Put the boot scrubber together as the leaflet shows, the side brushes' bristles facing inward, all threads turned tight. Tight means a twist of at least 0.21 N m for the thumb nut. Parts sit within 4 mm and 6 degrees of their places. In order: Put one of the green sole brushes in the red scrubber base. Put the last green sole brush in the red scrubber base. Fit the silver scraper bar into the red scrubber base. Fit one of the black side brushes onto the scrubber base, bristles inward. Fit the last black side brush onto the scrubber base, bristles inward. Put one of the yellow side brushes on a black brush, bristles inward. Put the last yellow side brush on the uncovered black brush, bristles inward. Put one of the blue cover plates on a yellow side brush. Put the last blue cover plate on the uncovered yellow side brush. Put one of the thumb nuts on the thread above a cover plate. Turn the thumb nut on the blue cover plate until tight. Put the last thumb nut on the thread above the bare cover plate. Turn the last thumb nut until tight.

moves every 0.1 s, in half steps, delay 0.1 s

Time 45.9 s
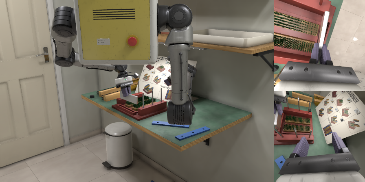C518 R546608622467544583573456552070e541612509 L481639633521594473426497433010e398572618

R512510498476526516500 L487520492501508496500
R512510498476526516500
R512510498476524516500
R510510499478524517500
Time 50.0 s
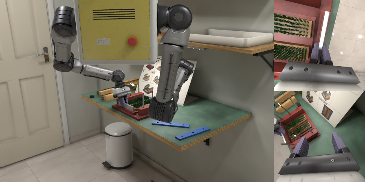C518 R551613621482564575597500523070e525613518 L478651631522593472421500438010e399577614

hold
hold
hold
L500486500
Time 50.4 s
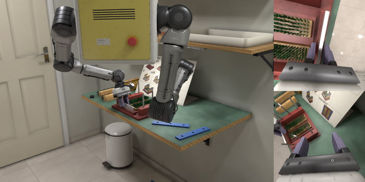C518 R551613621482564575597500523070e525613518 L478651631522593472421500438024e399577614

L500464500500500500540
L494444503498494498540
L488436504495484497540
L483448507493476495540
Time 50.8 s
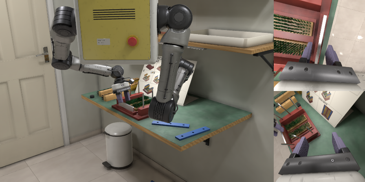C518 R551613621482564575597500523070e525613518 L478643631524593472423500436046e396574615

L479474507491470495540
L479492509491466493500
L479498509491464491500
L477498511491464491500
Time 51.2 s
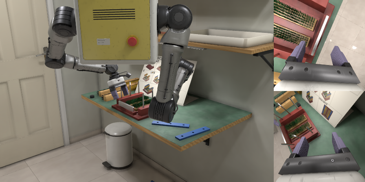C518 R551613621482564575597500523070e525613518 L474637633535590473440499420082e388572613

L475496512493464491500
L477496511495464491500
L477496511495464491500
L476498514494466489500
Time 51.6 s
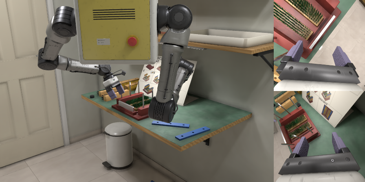C518 R551613621482564575597500523070e525613518 L469637635547586479463498407091e380572608

L476498518496464488500
L475498524496464488500
L476498532496464488500e473494482
L473502540499466490500
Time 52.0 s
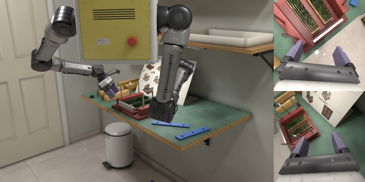C518 R551613621482564575597500523070e525613518 L463636639558581491488497401091e373572602

L475502548501466490500
L473506554500464488500
L473508563500464488500
L472506569500464488500
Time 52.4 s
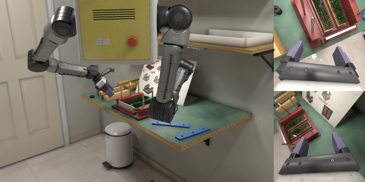C518 R551613621482564575597500523070e525613518 L458637650565576506514496401091e369572599

L472506573503464490500
L472508571503466490500
L472508573505466489500
L470508573505464489500
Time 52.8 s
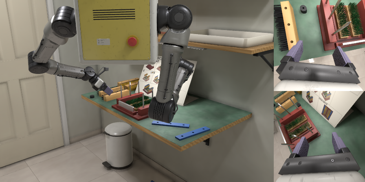C518 R551613621482564575597500523070e525613518 L451638665567570524538495408091e370574598

L470508573506464489500
L470508571507464491500
L471508567507466491500
L478504556505472493500
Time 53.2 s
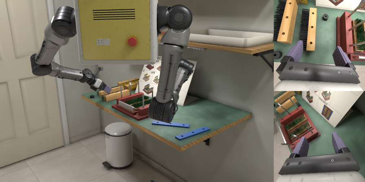C518 R551613621482564575597500523070e525613518 L445640680563564544561495421091e373577598

L482504541503480495500
L490502526504488497500
hold
hold
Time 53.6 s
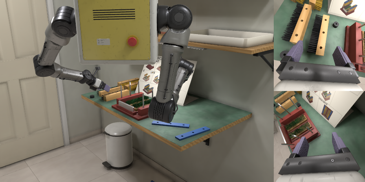C518 R551613621482564575597500523070e525613518 L442641688559560554570495429091e376579599

L500502500
L505514505500502500500
L512528512498504498500
L519542518497506496500
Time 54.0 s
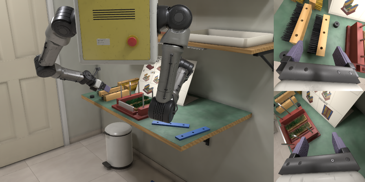C518 R551613621482564575597500523070e525613518 L442642689559560554570495429091e378580599

L519548519497506496500
L518546516496506499500
L514538514498504498500
L510530515498504498500
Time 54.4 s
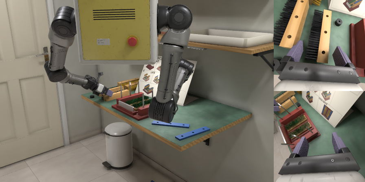C518 R551613621482564575597500523070e525613518 L446652692563560549566491425091e390587601

L509524509
L507512505
L500504502500500500500
L498502500
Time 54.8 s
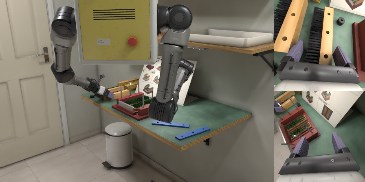C518 R551613621482564575597500523070e525613518 L448656694564560547565490425091e399589603

L500500500500500500467
hold
hold
hold
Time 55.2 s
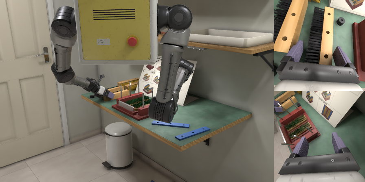C518 R551613621482564575597500523070e525613518 L448656694564560547565490425091e399589604

hold
hold
hold
hold
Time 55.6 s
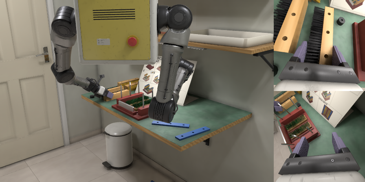C518 R551613621482564575597500523070e525613518 L448656694564560547565490425069e399589604

L500496500
L500478500
L500454500
L499426496502504500500
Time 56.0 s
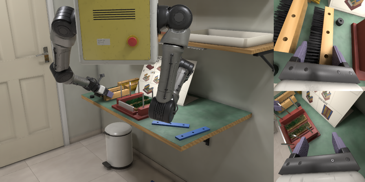C518 R551613621482564575597500523070e525613518 L448654694564560547565490425069e397588603

L502408486502510500500
L506402469502520500500
L510402454502528500500
L512404446504532501500
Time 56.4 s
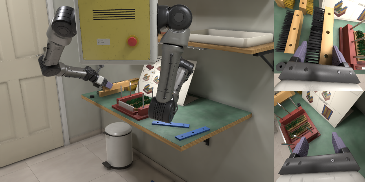C518 R551613621482564575597500523070e525613518 L449635689568560541557491418069e382580603

L516408441504534501500
L525416434504536499500
L534426424504536499500
L545444417504534499500
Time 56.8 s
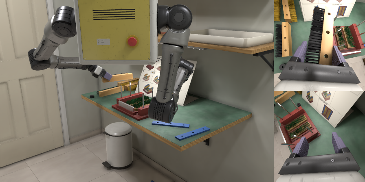C518 R551613621482564575597500523070e525613518 L453617676575560525536495407069e371571601

L552460412504534499500
L560478411504532499500
L564490412504528499500
L568500411504526499500
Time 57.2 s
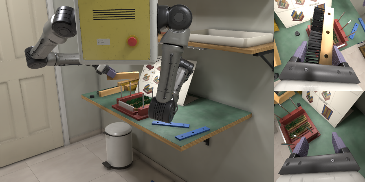C518 R551613621482564575597500523070e525613518 L462610660579561511516497401069e367568600

L566502414502526498500
L563502416502526498500
L556502423502522498500
L542502441502516500500
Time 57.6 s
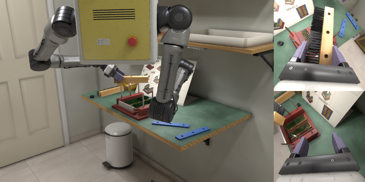C518 R551613621482564575597500523070e525613518 L478610640580560496495500400069e371572601

L531502459502512500500
L515500480
L505498493500502498500
Le499494504
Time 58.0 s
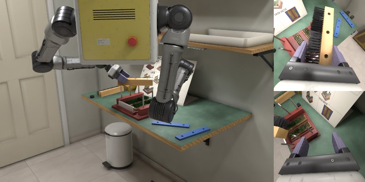C518 R551613621482564575597500523070e525613518 L483611632579561491488501401069e374574601

hold
hold
hold
Re519502493
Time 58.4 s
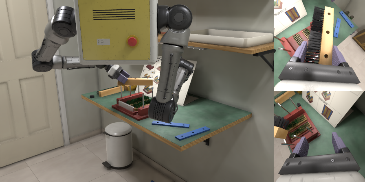C518 R551613621482564575597500523070e525613518 L483611632579560491488501401069e373573602

Re533502487
L500500500
hold
hold
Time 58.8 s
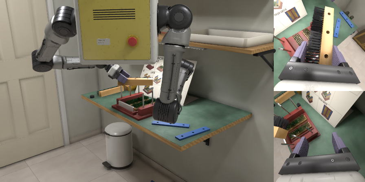C518 R551613621482564575597500523070e529613517 L483611632579560491488501401069e373573602

hold
hold
hold
B502502498
B504505495
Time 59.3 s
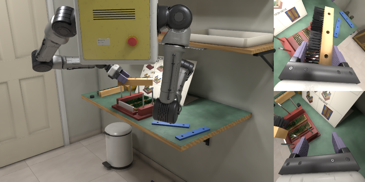C518 R551613621482564575597500523070e529613517 L483611632579560491488501401069e373573602

B508508492
B511511490
B514514487
B516517484
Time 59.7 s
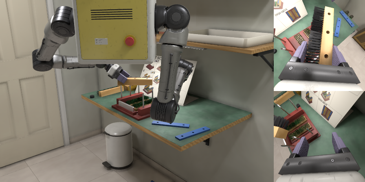C518 R551613623484564575598500521070e526613519 L483611636579560489486501401069e372573607

B519521482
B522524479
B524527476
B526531474
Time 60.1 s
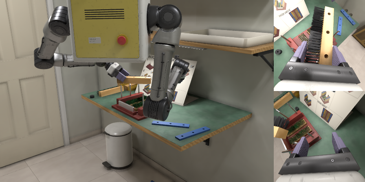C518 R548613627487564576599500517070e519613526 L481611643578560485481501402069e369573622

B528535472
B530538470
B532541467
B533545465
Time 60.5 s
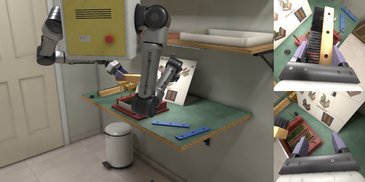C518 R543613636494564576600500508070e506613536 L478611658577560478473501404069e365573645

B533549464
B534553462
B534556461
B534559459
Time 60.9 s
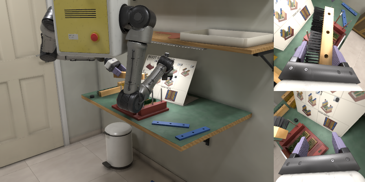C518 R537613645501564577600500499070e488613551 L474611673574560471464501407069e360573674

B533562458
B532565457
B530567457
B529569456
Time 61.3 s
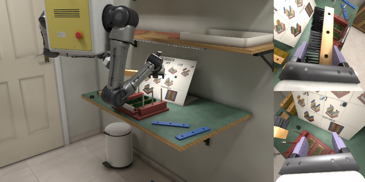C518 R526613658512564576599500485070e467613570 L468611694570560461451501413069e354573707

B527571455
B525573455
B522574455
B520574455
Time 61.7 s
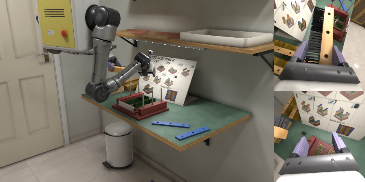C518 R514613670522564574596500472070e443613590 L460611714564560453440501420069e350573742

B517574455
B514573456
B512572457
B509571458
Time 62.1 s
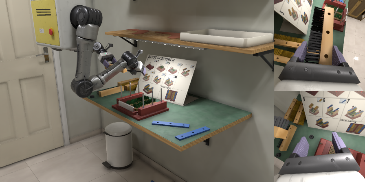C518 R499613681531564570591500459070e418613611 L452611731557560444430501429069e346573774

B506569459
B505567459
B503564461
B500562462
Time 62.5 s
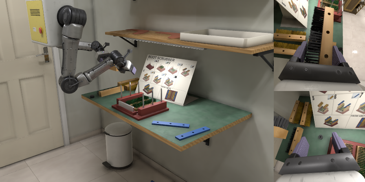C518 R483613691540564566586500448070e395613631 L443611746550560438422500438069e343573801

B498558464
B497554466
B496551469
B495547471
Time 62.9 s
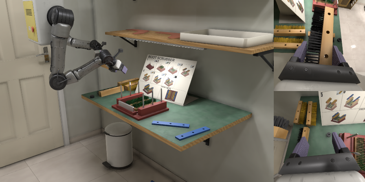C518 R469613698546564561580500439070e375613648 L435611757543560433416501446069e342573823

B495543472
B495538474
B494534477
B494530480
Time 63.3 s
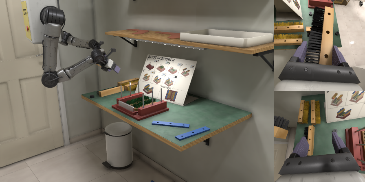C518 R458613703551564557574500433070e360613662 L429611765537560429411501454069e341573838

B495526483
R502500500 B495522486
B495518488
B497514491
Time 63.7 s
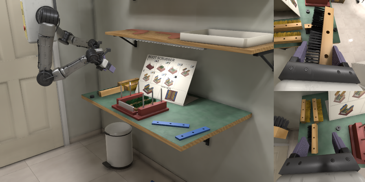C518 R450613706554564554571500429070e350613670 L425611770534560428409501458069e341573847

B498509493
B499505496
hold
hold
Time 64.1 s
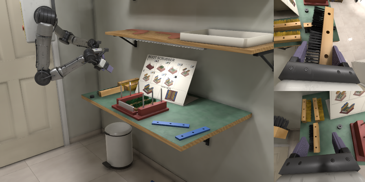C518 R447613707556564553569500428070e346613673 L423611771532560427408501460069e341573851

hold
hold
R499500508500492500522 L500522500
R496498517500484500500 L500544500
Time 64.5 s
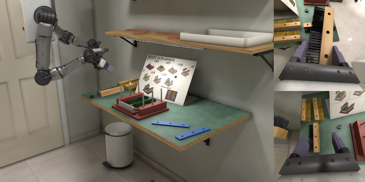C518 R447613707556564553569500428070e346613673 L423611771532560427408501460069e341573851

R493498523500474500500 L500550498
R492498529500468500500 L500542500
R493498533500464500500 L500526502
R491498534500462500500
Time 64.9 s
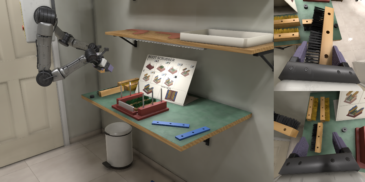C518 R446613712546564562580500440077e351614669 L423620771532560427408501460069e340577848

R489498534500462500500
R491498534500462500500
R491498534500462500500
R490498532500462500500
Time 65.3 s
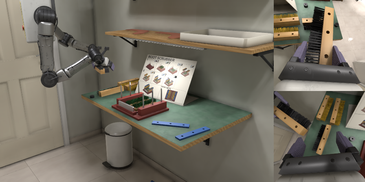C518 R444612719527564572594500465092e360615664 L423621771532560427408501460069e340578848

R488498532502462500500
R490498532500462502500
R490498532500462502500
R490496532500462500500
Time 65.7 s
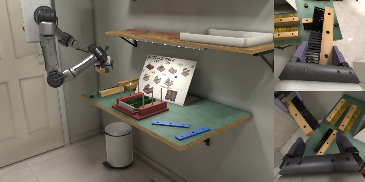C518 R442612726506564576600500492092e370615661 L423621771532560427408501460069e340578848

R488498530500462500500
R488498530500462500500
R490498530500464500500
R492498527500468500500
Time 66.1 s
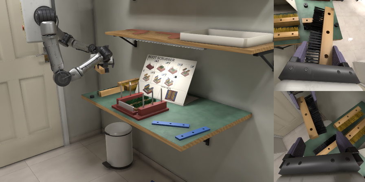C518 R439612732484564575598500520092e380613662 L423621771532560427408501460069e340578848

R495498519500474500500e538492497
R496498513500482500500e533492487
hold
hold
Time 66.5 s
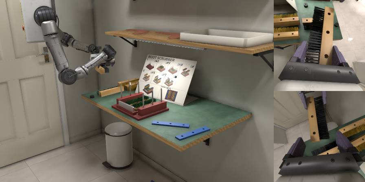C518 R438611737470564570592500539092e388612662 L423621771532560427408501460069e340578848

hold
R494512513
R488524526502500500500
R484530531
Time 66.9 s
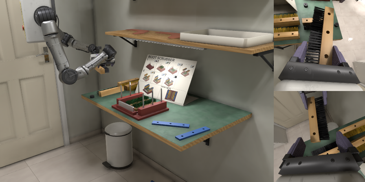C518 R437612738470564570592500540092e389612662 L423621771532560427408501460069e340578848

R486528528
R490524528
R492522525
R491520523
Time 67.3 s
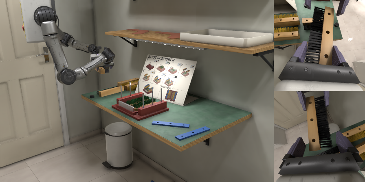C518 R434618744470564571592500540092e385613665 L423621771532560427408501460069e340578848

R491518520
R496510513
R499504504
hold
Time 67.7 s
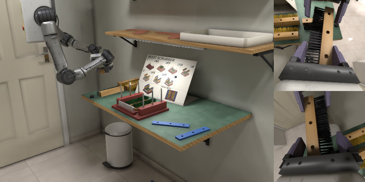C518 R433622748470564571592500540092e384613667 L423621771532560427408501460069e340578848

R500500498500500500465
hold
hold
hold
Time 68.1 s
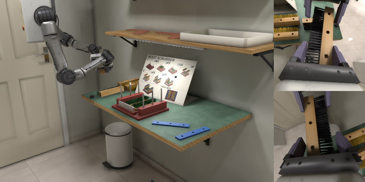C518 R433622748470564571592500540090e384613667 L423621771532560427408501460069e340578848

hold
hold
hold
hold
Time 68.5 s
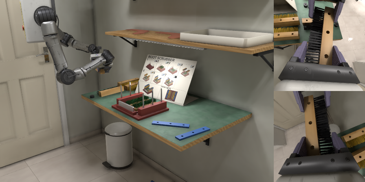C518 R433622748470564571592499540069e384613667 L423621771532560427408501461069e340578848

L500500500500500500523
hold
hold
hold
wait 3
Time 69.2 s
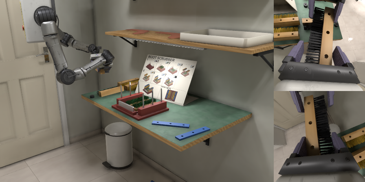C518 R433622748470564571592500540069e384613667 L423621771532560427408501461086e340578848

hold
L498498502
L492486517
L487472534500498500500
L480460555500492500500
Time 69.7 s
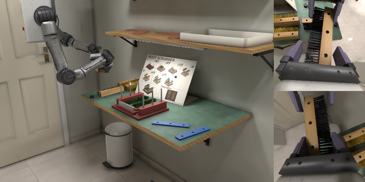C518 R433622748470564571592500540069e384613667 L422620772532560427408500461092e339577849

R502498500 L475454562500484500500
R510498482500506500500 L477468550502474502500
R519494463500516500500 L484486531502468502500
R530492439500526500500 L488498518500464500500
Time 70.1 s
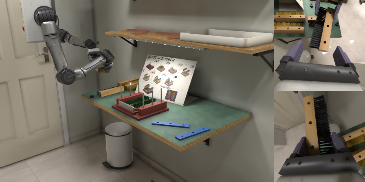C518 R433622747471564571592500538069e384613666 L417612784540561432413501450092e329569856

R536490424500530500500 L488500518500462500500
R541488417500534500500 L487498520500462502500
R544486415502536500500 L487496522500462502500
R544488413500536500500 L482498527502462502500
